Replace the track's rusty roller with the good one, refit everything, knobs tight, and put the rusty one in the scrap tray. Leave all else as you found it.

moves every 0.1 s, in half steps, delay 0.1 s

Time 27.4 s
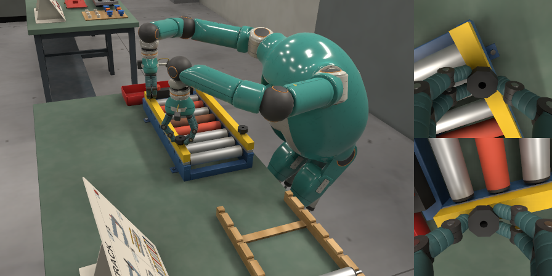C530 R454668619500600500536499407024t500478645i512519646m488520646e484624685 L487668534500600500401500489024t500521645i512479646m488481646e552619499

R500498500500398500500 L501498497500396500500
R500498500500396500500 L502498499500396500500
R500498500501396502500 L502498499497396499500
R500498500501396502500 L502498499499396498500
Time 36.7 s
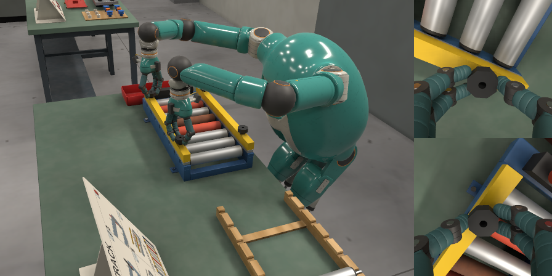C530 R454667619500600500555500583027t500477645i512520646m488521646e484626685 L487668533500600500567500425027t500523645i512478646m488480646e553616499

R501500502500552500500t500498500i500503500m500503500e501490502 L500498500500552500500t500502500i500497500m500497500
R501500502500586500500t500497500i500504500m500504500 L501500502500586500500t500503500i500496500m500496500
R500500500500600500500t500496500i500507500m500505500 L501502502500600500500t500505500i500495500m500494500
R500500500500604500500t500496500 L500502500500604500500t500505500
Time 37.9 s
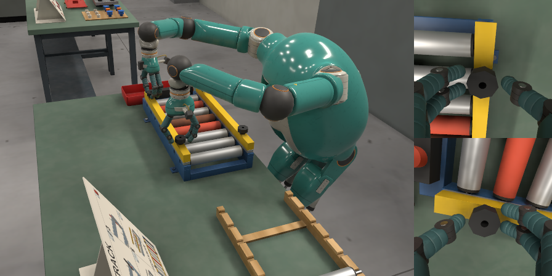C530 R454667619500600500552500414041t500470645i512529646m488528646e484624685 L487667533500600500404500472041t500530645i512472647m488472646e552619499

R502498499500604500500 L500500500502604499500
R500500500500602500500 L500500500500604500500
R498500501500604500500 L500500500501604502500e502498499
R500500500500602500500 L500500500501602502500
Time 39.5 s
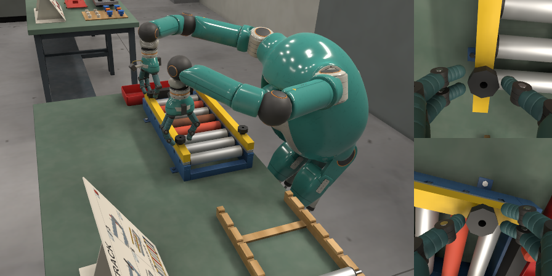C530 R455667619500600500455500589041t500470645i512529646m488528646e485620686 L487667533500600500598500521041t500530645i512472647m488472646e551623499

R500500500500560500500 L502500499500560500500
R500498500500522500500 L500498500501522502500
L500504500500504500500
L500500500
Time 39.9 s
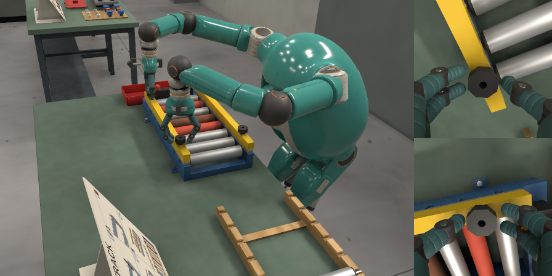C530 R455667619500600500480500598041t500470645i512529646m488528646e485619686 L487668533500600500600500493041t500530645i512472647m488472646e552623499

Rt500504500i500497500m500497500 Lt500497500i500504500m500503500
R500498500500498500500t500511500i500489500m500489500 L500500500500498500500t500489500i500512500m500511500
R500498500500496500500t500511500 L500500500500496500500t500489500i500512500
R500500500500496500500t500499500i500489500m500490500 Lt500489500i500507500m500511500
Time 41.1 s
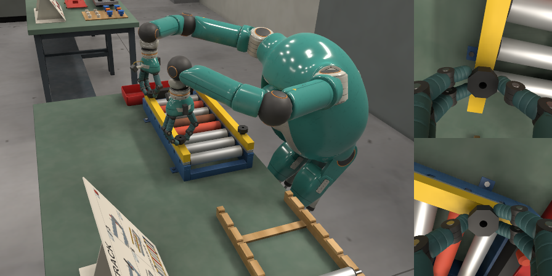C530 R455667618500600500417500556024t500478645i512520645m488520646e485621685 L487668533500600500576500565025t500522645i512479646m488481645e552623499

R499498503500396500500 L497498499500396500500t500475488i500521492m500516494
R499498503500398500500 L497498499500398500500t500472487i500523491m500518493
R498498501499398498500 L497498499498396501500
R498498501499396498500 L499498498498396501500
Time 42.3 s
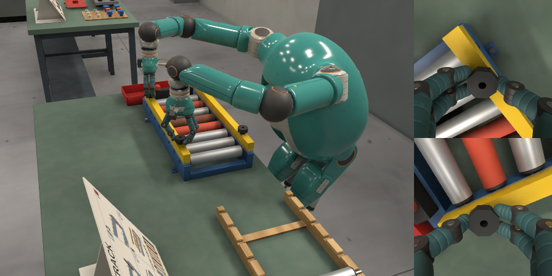C530 R455667619500600500517500402024t500479645i512520646m488520646e485624685 L487668534500600500400500508024t500522644i512479646m488481645e552620499

R500498500500396500500t500529486m500477490 L501498497500398500500
R500498500500396500500e500498500 L501498497500396500500e503488501
R500498500500396500500 L502498499499396498500
R500498500500398500500 L502498499500398500500
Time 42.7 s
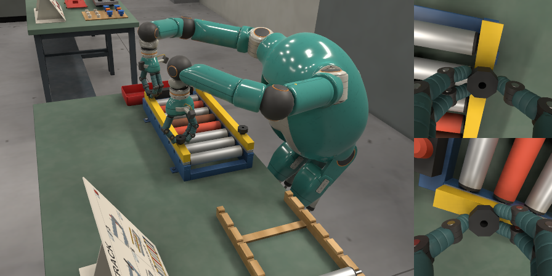C530 R454667619500600500582499442024t500479645i512520646m488520646e484624685 L487668533500600500423500436024t500522644i512479646m488481645e553618499

R501498502500396500500 L502498499500396500500
R501498502501396502500 L502498499500396500500t500475488i500521491m500517493
R501498502501398502500e500498500 L502498499499398498500t500480492i500517494m500513496
R501498502500396500500 L500498500497396499500t500481492m500512496
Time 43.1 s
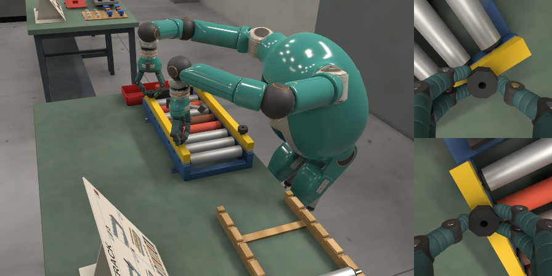C530 R454667619500600500600500507024t500479645i512520646m488520646e484625685 L487667533500600500481500402025t500522644i512479646m488481645e553618499

R501498502500398500500 L500498500498396501500t500479491i500519493m500514495
R501498502500398500500 L501498502500398500500t500482492i500517494m500512496e503488501
R501498502500404500500 L500498500500404500500
R501498502500440500500 L500498500500440500500
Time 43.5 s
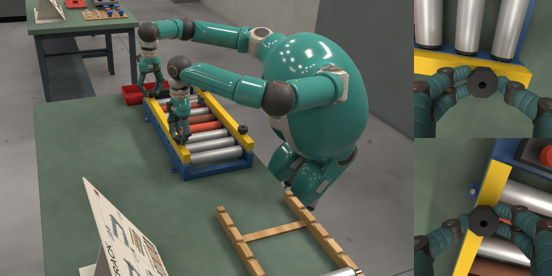C530 R454667618500600500567500574024t500479645i512520646m488520646e484626685 L487667533500600500555500416025t500522644i512479646m488481646e553616499

R499498503500478500500 L500498500500478500500t500480491i500518493m500513495
Lt500481492i500517494m500512496
hold
R500500500500500500500
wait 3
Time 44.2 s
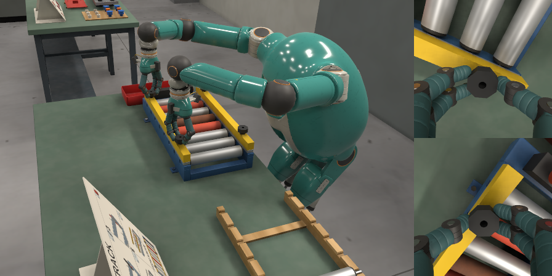C530 R454667618501600500552499585024t500479645i512520646m488520646e484626684 L487667533500600500569500427025t500522644i512479646m488481645e553615499

R499500503500502500500t500525489i500482493m500480492 Lt500484494i500514495m500510497
R500498504498504501500t500511497i500492498m500491498 L499498503500502500500t500493498i500506498m500504499
R500498504498510501500t500499500i500501500m500501500 L499498503500508500500t500501500i500499500m500499500
R499500503500520500500t500499500i500502500m500502500 L499498503500518500500t500502500i500498500m500498500
R499500503500552500500t500498499i500503500m500503500 L500500500500546500500t500502500i500497500m500497500
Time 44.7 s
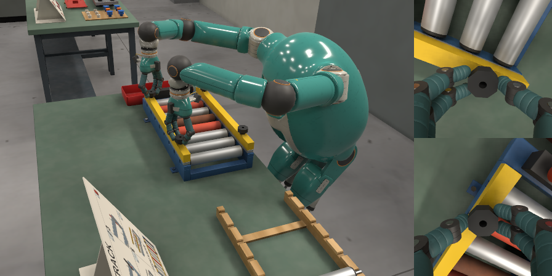C530 R455667619500600500557500582028t500476645i512521646m488521646e484626685 L487667533500600500566500425028t500524645i512478646m488480646e553615499

R501500502500586500500t500497499i500504500m500504500 L500500500500574500500t500503500i500496500m500496500
R500500500500600500500t500496500i500506500m500505500 L501500502500588500500m500496500
R500500500502602499500t500496500e501494502 L500500500500590500500t500502500
R500500500502604499500m500503500 L500500500500590500500m500499500
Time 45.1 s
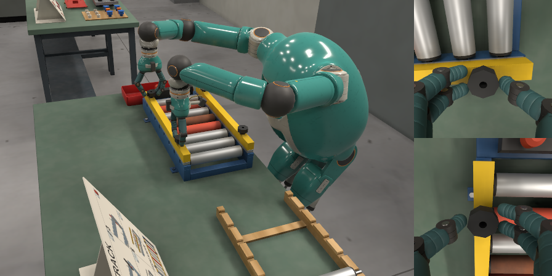C530 R454667619500600500594500534037t500472645i512526646m488526646e484626685 L487667534500600500516500401036t500527645i512474646m488475646e553616499

R500498500500604500500t500499500 L500500500500588500500i500498500m500498500
R500500500501604502500i500501501 L500500500500588500500t500501500m500498500
R500502500500604500500e502494503 L500502500500590500500m500497500e500502500
R500500500500604500500 L500500500500590500500t500501500
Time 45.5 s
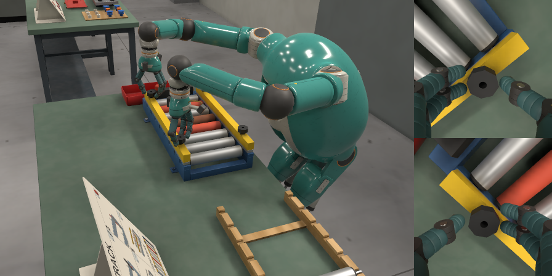C530 R455667619500600500586500449041t500470645i512528647m488528646e484625685 L487667533500600500444500417039t500528645i512472647m488473646e552618499

R500498500500604500500 L500498500500588500500m500499501
R500502500500602500500 L500500500500588500500
R500500500500602500500 L500500500500588500500
R500500500500602500500e501492502 L500500500500588500500
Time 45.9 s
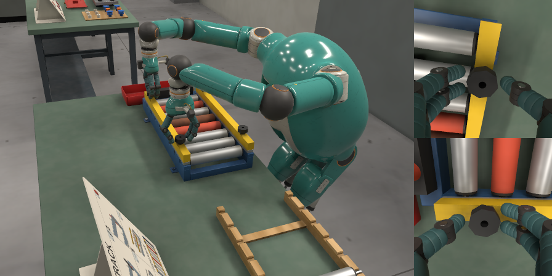C530 R454667619500600500525500403041t500470645i512528647m488528646e484625685 L487667533500600500405500470040t500529645i512472647m488472647e552619499

R500500500500604500500 L500500500502588499500
R500498500500604500500 L500500500502588499500
R500498500500604500500 L500500500500590500500e502500499
R500500500500602500500 L500500500501590502500
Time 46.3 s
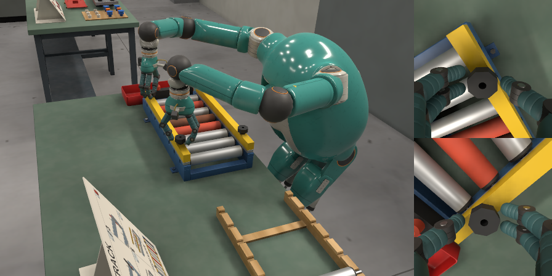C530 R454667619500600500449500414041t500470645i512528647m488528646e484624685 L487667533500600500407500536040t500529645i512472647m488472647e552620499

R500500500500602500500e502494503 L500498500501588502500
R500500500500604500500 L500500500500588500500
R500500500500604500500 L500500500500590500500
R500502500500602500500 L500502500500588500500
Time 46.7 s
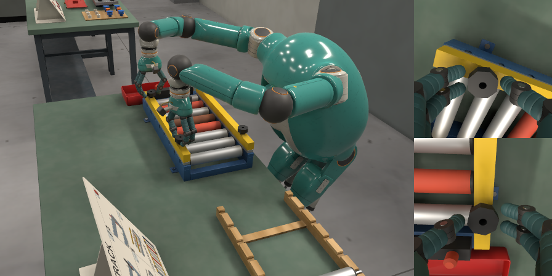C530 R454667619500600500403500474041t500470645i512528647m488528646e485623685 L487667533500600500449500586040t500529645i512472647m488472647e552621499

R500500500500604500500e501492502 L500500500500588500500
R500500500500602500500 L500500500500588500500
R500498500501604502500 L500500500500590500500e500500500
R500500500500604500500 L500500500502590499500
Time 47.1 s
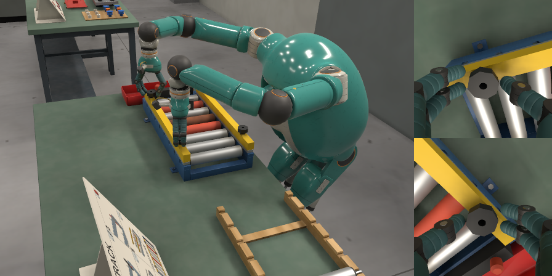C530 R454667619500600500409500541041t500470645i512528647m488528646e485622686 L487667533500600500505500600040t500529645i512472647m488472647e552622499

R500500500500602500500 L500500500502588499500
R500500500500602500500e501492497 L500500500500588500500
R500500500500596500500 L500500500500582500500
R500500500500560500500 L500500500500552500500
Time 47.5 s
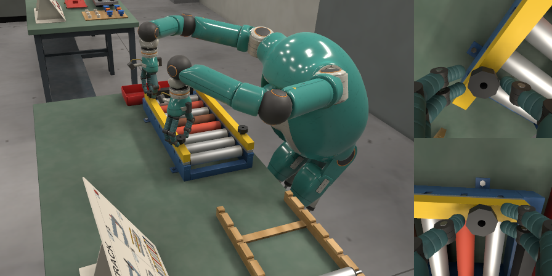C530 R454666619500600500463500593041t500470645i512528647m488528646e485621685 L487667533500600500566500575040t500529645i512472647m488472647e552622499

R500504500500522500500
hold
L500498500500500500500
hold
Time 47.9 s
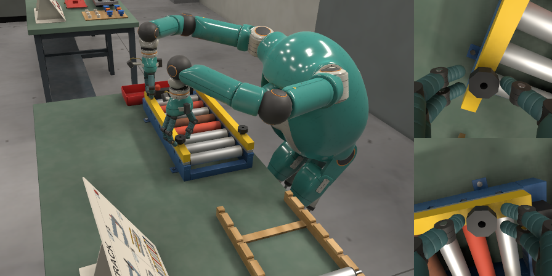C530 R454667619500600500481500598041t500470645i512528647m488528646e485621686 L487667533500600500577500564040t500529645i512472647m488472647e552622499

Rt500503501i500495500m500497501 Lt500497501i500504500m500505500
R500500500500498500500t500511501i500487500m500489501 Lt500489501i500512500m500513500
Rt500511500m500488500 L500500500500498500500t500489500i500512500m500513500
R500500500502496499500t500506500i500499500m500495500 L500500500500496500500t500497500i500501500m500501500
R501500502502496499500t500508496i500496497m500496497 L500500500500496500500t500489495i500505497m500507496
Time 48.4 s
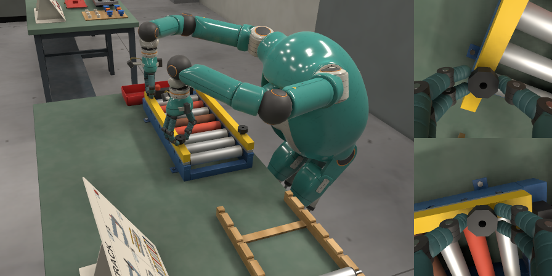C530 R454667619500600500479500598028t500476647i512520648m488521648e485621685 L487667533500600500576500565028t500524647i512479647m488479648e552622499

R501502502500494500500t500520491i500486494m500487494 L500500500500492500500t500477489i500515493m500516492
R499500503500484500500t500530484i500478490m500478490 L500500500500484500500t500470484i500522491m500523490
R499498503500448500500 L499498498500454500500i500520492m500521491
R499498503500414500500t500531485i500478491m500477491 L499498498498422501500t500470485i500522491m500523490
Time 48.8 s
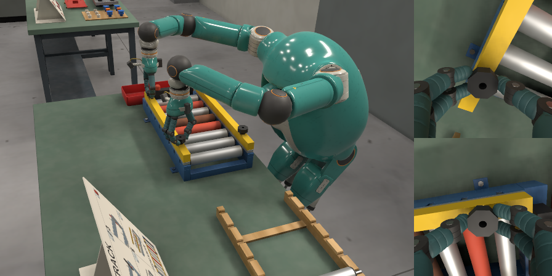C530 R454667619500600500473500596025t500477645i512519646m488520646e485621685 L487668534501600500572500570025t500522645i512480646m488480646e552622499

R499498503500398500500 L499496498498406501500m500523491
R499498503500394500500e500498500 L499496498500404500500
R499498503500394500500 L499496498500404500500
R499498503500394500500 L499498498498404501500
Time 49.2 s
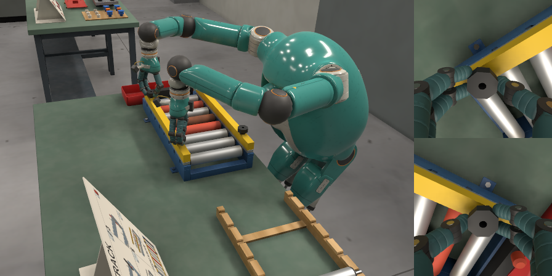C530 R455667618500600500417500555024t500478645i512519646m488520646e485622685 L487668534500600500516500599024t500521645i512480646m488480646e552622499

R499498503500394500500 L499498498498404501500
R499498503500394500500 L499496498500402500500
R499498503500396500500e500500504 L499496498500404500500
R499498503500394500500 L499498498498404501500e502490499
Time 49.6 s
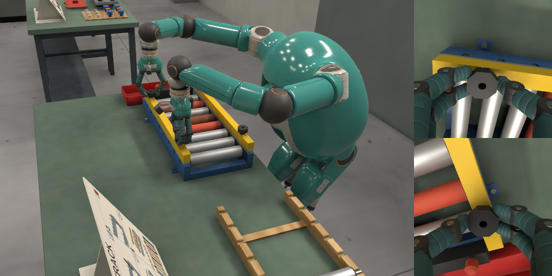C530 R455667619500600500402500480024t500478645i512519646m488520646e485623685 L487667534500600500447500585024t500521645i512480646m488480646e552621499

R499498503500394500500 L500496500498404501500
R497498502500394500500 L500498500500404500500
R498498501502394499500 L502498499500406500500
R498498501502394499500 L500496500500406500500
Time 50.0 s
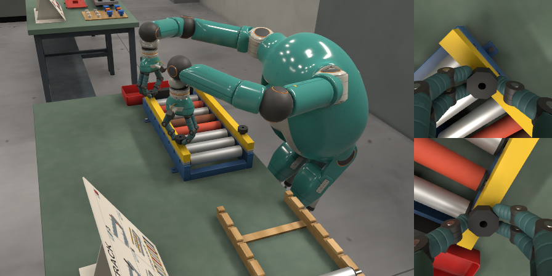C530 R455667619499600500445499416024t500478645i512519646m488520646e485624686 L487667533500600500404500529024t500521645i512480646m488480646e552620499

R498498501500394500500e501498502 L500498500500406500500
R498498501500394500500 L500498500500404500500
R498498501500396500500 L500498500499406498500
R498498501500396500500 L500498500499406498500
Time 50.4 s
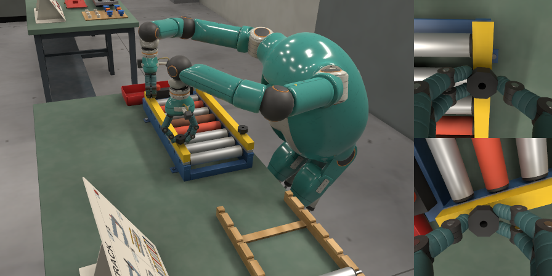C530 R455667619500600500522500403024t500478645i512519646m488520646e485624685 L487667533500600500409500458024t500521645i512480646m488480646e552619499

R498498501500396500500 L501498502498406501500
R500498500500396500500e499498498 L501498502498406501500e504484502
R500498500500396500500 L500498500500404500500
R501498502500396500500 L500498500500404500500
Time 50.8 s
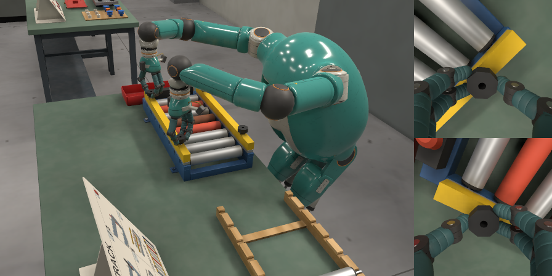C530 R454667619500600500585500447024t500478645i512519646m488520646e484625685 L487667533500600500458500409024t500521645i512480646m488480646e553617499

R501498502500394500500 L500498500500404500500
R501498502501394502500 L498498501498404501500
R501498502501394502500e500496500 L498498501497406499500
R501498502500402500500 L501498502500412500500
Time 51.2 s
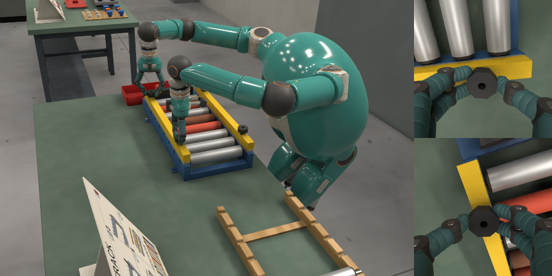C530 R454667619500600500597500523024t500478645i512519646m488520646e484626685 L487667533500600500529500404024t500521644i512480646m488480646e553616499

R499494503500440500500 L500494500500444500500
R501490502500478500500 L498490501
L499492503
hold
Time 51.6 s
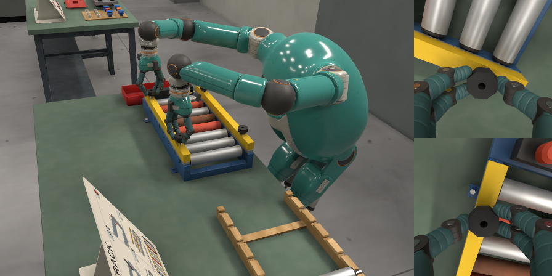C530 R454665619500600500576500565024t500478645i512519646m488520646e484626685 L487666533500600500566500425024t500521644i512480646m488480646e553615500

R500500500
hold
R499498498500502500500t500527488i500479492m500479492 L501498497500502500500t500473488i500521492m500522491
R497486499500508500500t500521491i500484494m500483494 L505484493500514500500t500479492i500516495m500517494
R493474495500518500500t500517494i500487496m500486496 L512470481500530500500t500483494i500513496m500514495
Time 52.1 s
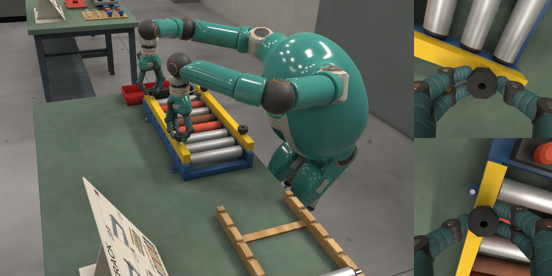C530 R454665619500600500577500564024t500478645i512519646m488520646e484625684 L487665533500600500564500423024t500521645i512480646m488480646e553614499

R472476483500538500500t500514495i500489496m500488496 L529476454500556500500t500486495i500511497m500512496
R450486473502560499500t500512496i500490497m500490497 L545492429500578500500t500487496i500510497m500511497
R438496468502572499500t500511497i500491498m500491497 L551500416502588499500t500489497i500508498m500509498
R437500466501574502500t500510497i500492498 L551502416502590499500t500490497
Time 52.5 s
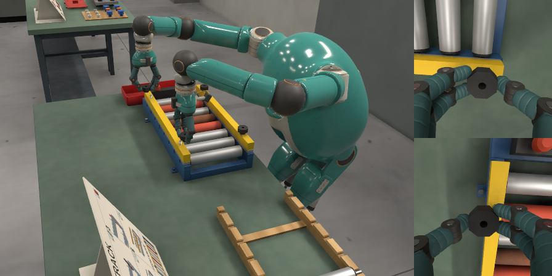C530 R448661616501600500591499541025t500478645i512520646m488521646e483623678 L493661524500600500531500405025t500522645i512479646m488480646e560614494

R442510471501574502500t500510497m500492498e500492438 L550502421500590500500i500507498m500509497
R449520474501574502500t500510497i500493498 L548508427500590500500t500490497m500508497
R459534480500572504500t500509497m500493498 L538522442500588500500t500491497
R471552484499570503500 L527542457499588498500i500506498
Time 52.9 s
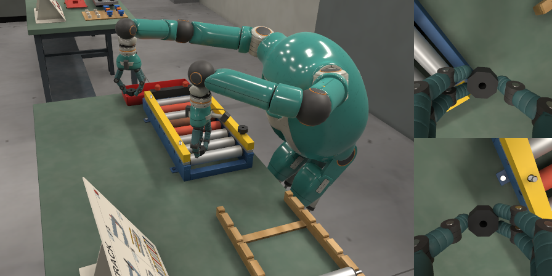C530 R436662609501600500599499485026t500477645i512520646m488521647e483622664 L504662507499600500464500407026t500522645i512479646m488480646e575615485

R484570493501570502500i500494498 L516558475499590498500m500507498
R495580498501570502500 L507572489502592499500e509522492
R500584500499566503500t500508498 L503580498502590499500t500492498
R500578500498560501500e500536512 L502580499501586502500
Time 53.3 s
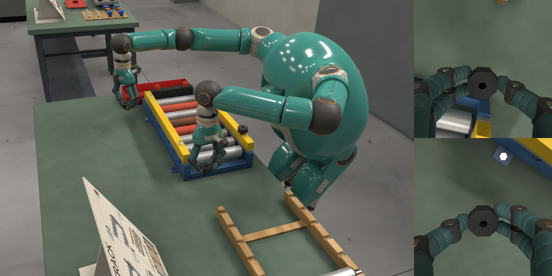C530 R432677607500600501578500437026t500477645i512520646m488521647e482630660 L508674500500600500414500449026t500523645i512479646m488479646e580620482

R500558500498544501500m500493498 L500570500501574502500
R500540500500526500500 L501558502500556500500
R500528500 L501544502500532500500
R501520502 L500528500
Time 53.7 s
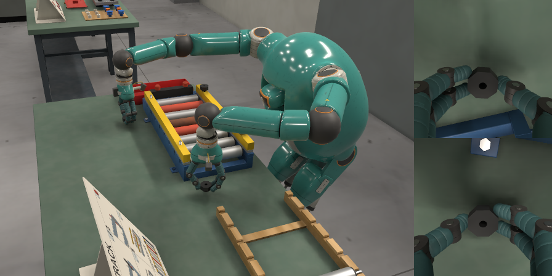C530 R432690607500600500552500414026t500477645i512520646m488521647e482636662 L508690500501600500400501502026t500523646i512479646m488480646e580626482

R501510502 L500514500
R500504500
L500504500500500500500
R500504500500500500500
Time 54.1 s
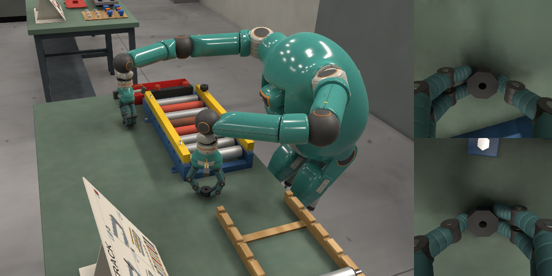C530 R432692607500600500551500414026t500477645i512519646m488521646e482637662 L508693500500600500400500507026t500523645i512479646m488480646e580628482

hold
hold
R500500500 L500500500500500500500
hold
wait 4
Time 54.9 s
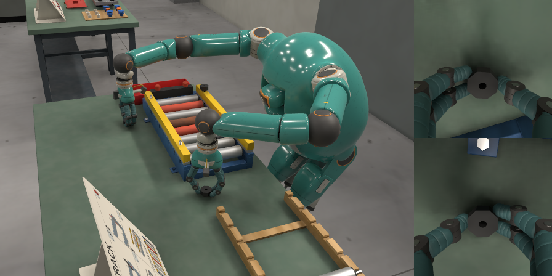C530 R432692607500600500551500414026t500477646i512519646m488521646e482637662 L508693500500600500400500507026t500523645i512479646m488480646e580628482

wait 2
Ri500495499m500494498 Li500505499
Rt500504499i500498499m500497499 Lt500496499i500502499m500503499
Rt500499500i500500499m500501500 Lt500501500i500499500m500499500
Rt500498500i500501500m500501500 Lt500502500i500499500m500498500
Rt500497500i500503500m500503500 Lt500503500i500497500m500497500
Rt500496500i500504500m500504500 Lt500504500i500496500m500496500
Rt500493500i500509500m500507500 Lt500507500i500492500m500492500
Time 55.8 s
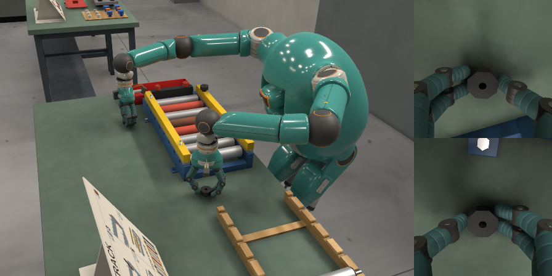C530 R432692607500600500551500414032t500474646i512522646m488523647e482637662 L508693500500600500400500507032t500526646i512476646m488477646e580628482

Rt500495500m500506500 Lt500505500i500494500
hold
Rm500502500
hold
R500492500 L500488500500502500500
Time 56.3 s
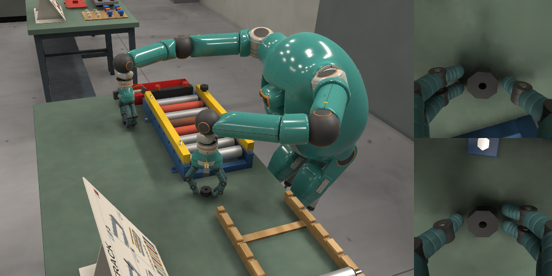C530 R432692607500600500551500414044t500468646i512530646m488530647e482637662 L508693500500600500400500507044t500531646i512470646m488470646e580628482

R500482500 L500468500500504500500
R500462500500512500500 L500446500500528500500
R500438500500532500500 L500430500500564500500
R497422499500548500500 L499422498500586500500
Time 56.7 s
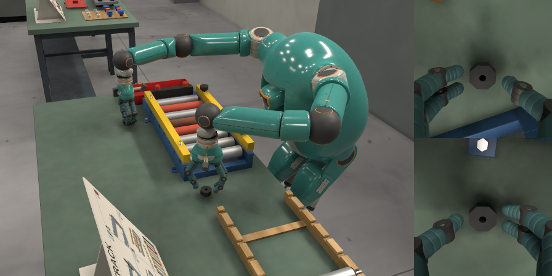C530 R432686607500600500545500411045t500468646i512530646m488530647e482634662 L508685500500600500403500523044t500531646i512470646m488469646e580624482

R499420498500558500500 L499422498500590500500
R505424497500562500500 L495426507502592499500
R512428500500566500500 L489434518502592499500
R523444501500568500500e500470509 L480450534500592500500e468482513
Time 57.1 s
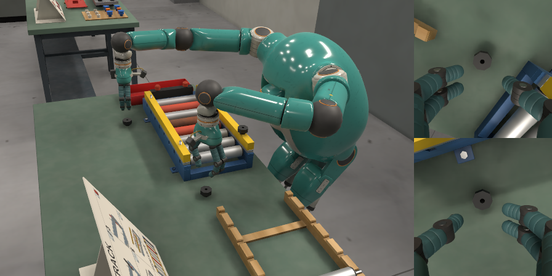C530 R432669607500600500503500400045t500468646i512530646m488530647e483626661 L507668501500600500439500579044t500531646i512470646m488469646e578620483

R536458495500570500500e500478516 L469466552500592500500
R548476496500570500500e499492526 L460482568500592500500
R557488495500570500500e499498535 L453494584500592500500
R560496496499570498500e500490532 L448500591500592500500
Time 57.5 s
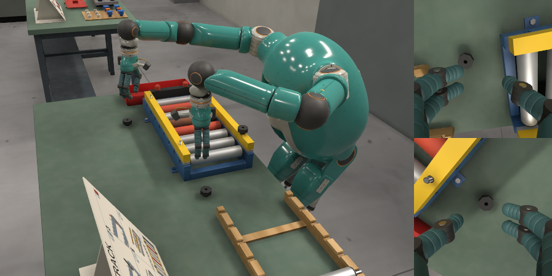C530 R440661606499600500458500409045t500468646i512530646m488530647e483623664 L501662511500600500496500600044t500531646i512470646m488469646e570618487

R564498496499570498500e503488533 L446500592500592500500
R566504495499570498500 L448498591500592500500
R564518496499568498500 L449504593500592500500
R546536497499550498500 L453514584501582502500
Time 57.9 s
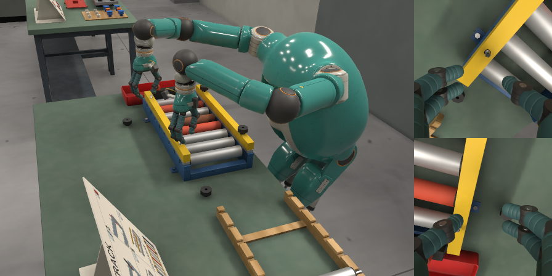C530 R454661605499600500418500443045t500468646i512530646m488530647e483622671 L490661532501600500561500579044t500531646i512470646m488469646e554620498

R524562498499526498500 L459536574501572502500
R506566499 L474558547500548500500
R502554499500502500500 L488572520500520500500
R502540499 L499568503
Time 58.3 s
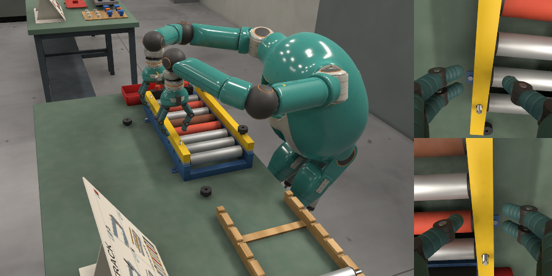C530 R460674605500600500407500464045t500468646i512530646m488530647e482629675 L481671547501600499593500537044t500531646i512470646m488469646e543626508

R502530499 L502550499501500502500
R500520500 L502528499
L500512500
hold
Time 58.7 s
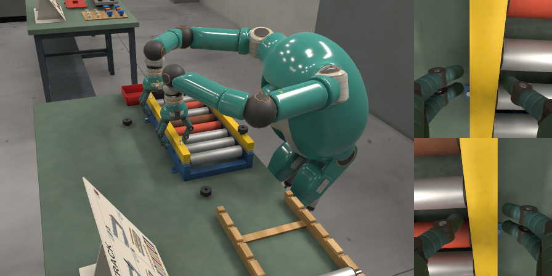C530 R460679605499600500407499464045t500468646i512530646m488530647e482631675 L481680547500600499593500536044t500531646i512470646m488469646e544630507

hold
Rt500501500m500499500 Lt500499500m500501500
R499500498t500505500i500496501m500495500 L501500497t500495500i500504501m500505500
R498500497
Rt500506500i500496500m500495500 Lt500495500i500504500m500505500
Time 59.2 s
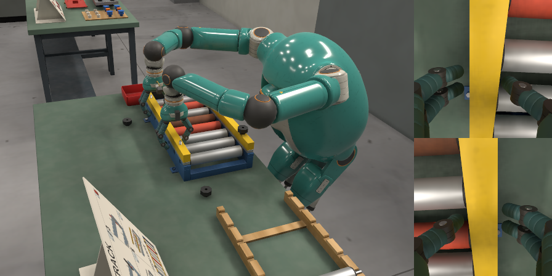C530 R460679605499600500407499464042t500470646i512529646m488529647e482631675 L481680547500600500593500536042t500530646i512471646m488471646e544630507

Rt500506500i500495500m500495500 Lt500495500i500506500m500505500
Rt500506500i500494500m500495500 Lt500495500m500505500
Rt500506500i500495500m500495500 Lt500495500i500505500m500505500
Rt500506500i500495500m500495500 Lt500495500i500505500m500505500
